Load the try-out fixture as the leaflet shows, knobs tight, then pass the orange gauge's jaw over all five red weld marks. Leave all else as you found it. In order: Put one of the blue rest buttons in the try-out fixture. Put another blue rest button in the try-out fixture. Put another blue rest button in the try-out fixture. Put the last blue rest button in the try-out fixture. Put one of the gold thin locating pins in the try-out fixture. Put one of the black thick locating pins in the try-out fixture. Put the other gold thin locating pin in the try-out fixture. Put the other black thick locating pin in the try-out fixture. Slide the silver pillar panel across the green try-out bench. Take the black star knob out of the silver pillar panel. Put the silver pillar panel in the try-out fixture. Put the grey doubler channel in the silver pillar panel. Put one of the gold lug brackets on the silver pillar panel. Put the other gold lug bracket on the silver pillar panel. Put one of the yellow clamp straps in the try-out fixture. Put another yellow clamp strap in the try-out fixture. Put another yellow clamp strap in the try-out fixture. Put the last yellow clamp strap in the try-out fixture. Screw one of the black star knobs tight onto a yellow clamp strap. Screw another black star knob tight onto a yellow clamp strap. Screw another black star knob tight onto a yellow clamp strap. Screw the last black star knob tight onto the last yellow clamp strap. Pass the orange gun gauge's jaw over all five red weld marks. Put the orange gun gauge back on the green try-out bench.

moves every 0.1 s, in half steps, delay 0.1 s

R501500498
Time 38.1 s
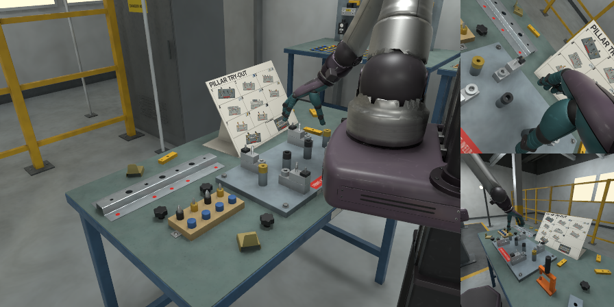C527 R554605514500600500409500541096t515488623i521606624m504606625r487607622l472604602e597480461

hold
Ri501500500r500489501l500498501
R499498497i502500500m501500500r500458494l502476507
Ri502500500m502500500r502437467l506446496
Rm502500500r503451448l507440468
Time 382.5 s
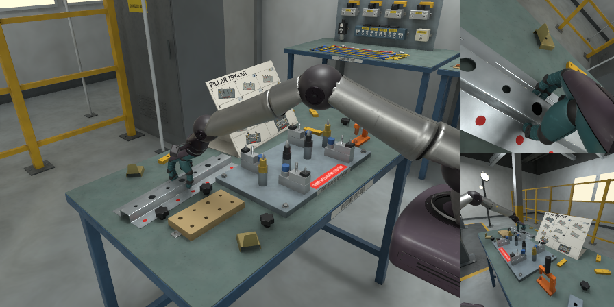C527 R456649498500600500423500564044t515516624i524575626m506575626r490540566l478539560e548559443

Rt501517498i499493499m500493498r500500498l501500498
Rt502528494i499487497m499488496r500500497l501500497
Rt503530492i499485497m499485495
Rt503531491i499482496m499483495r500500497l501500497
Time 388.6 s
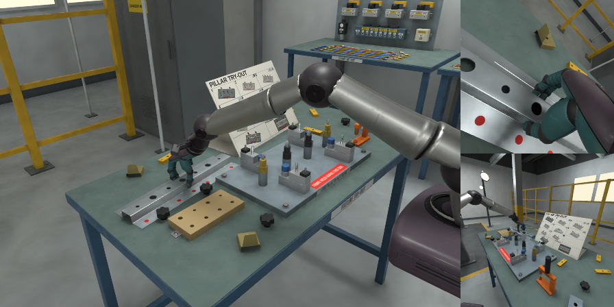C527 R456645498501600500422501563033t516524624i523571625m507572625r491541557l479541552e551554443

R515332501t501517494i499490498m499489497r499501499l500501499
R518332505t500507498i500493499m500493499r500502499
R520358504t497484508i501505503m501504505r500499510l501497508
R517406502t498485508i501503503m501504505
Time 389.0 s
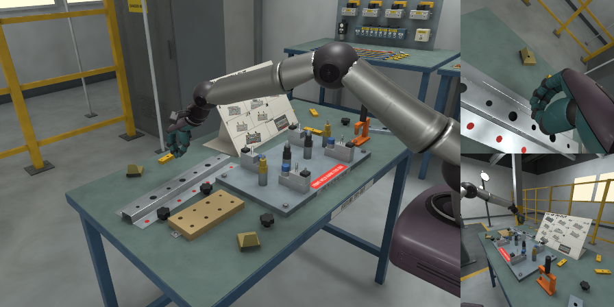C527 R458619499499600500423499563000t517549617i523558623m506555620r490542556l478542551e557543441

Rt498490506i501501502m500502504
Rt500501502i501497501m500497501r500500502l500500502
Rt500505500i500495500m500495500
Rt500506500i500495500m500495500
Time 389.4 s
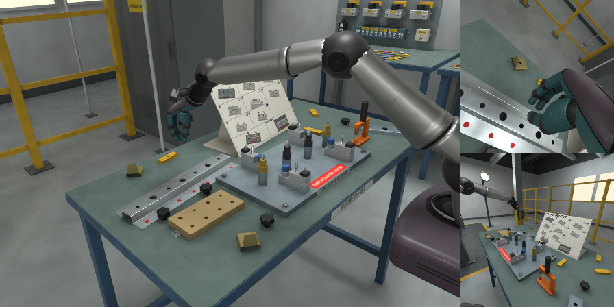C527 R459611499500600500422500563005t515538625i524559626m506557625r490541566l479539559e559541441

R503508499t500489500i500508500m500510500
R501534498t500476500i500521500m500523500
R496568498t500472500i500528500m500529500
R491606495500498500500t500478500m500521500
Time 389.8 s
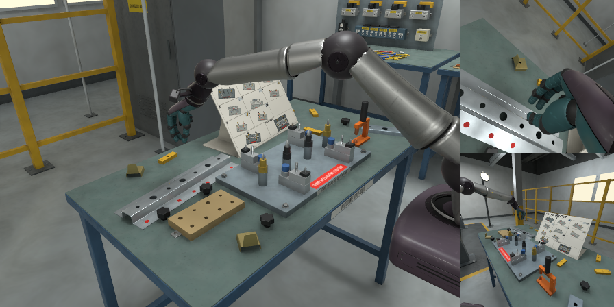C527 R459613499500600500422500563032t515524625i524571626m506571626r490540566l479539559e558543441

R489624494
R489620494
R493596496i500501500
R498558499
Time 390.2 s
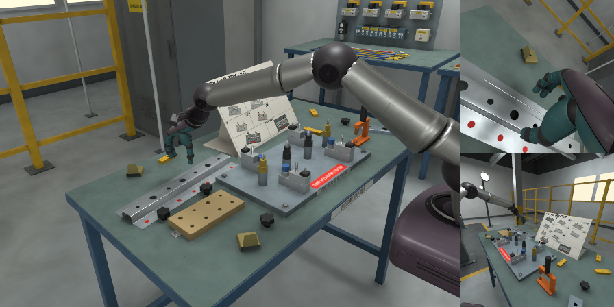C527 R457631498500600500422500562063t515508625i524585626m506586626r490540566l479539559e553550442

hold
hold
hold
R503498499
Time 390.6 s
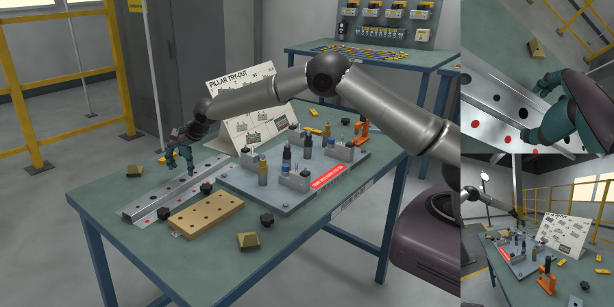C527 R457637498500600500422500562063t515507625i524586626m506586626r490540566l479539559e552552442

hold
R503506499t500503500i500497500m500497500
R502528501500498500500
R502552501t500500499i499500500m500499500
R502566501t500507499i499497499m500496499r500500499l500500499
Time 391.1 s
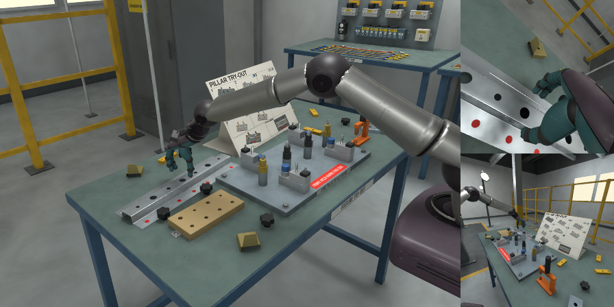C527 R456640498500600500422500562059t515510625i524584626m506584626r490540566l479539559e551554443

R503562499t500504500i500495500m500495500r500499500l501500500
R503544499t500505500m500495500
Rt500504500i500495500m500495500r500500501l500500501
R503510499i500495500m500495500
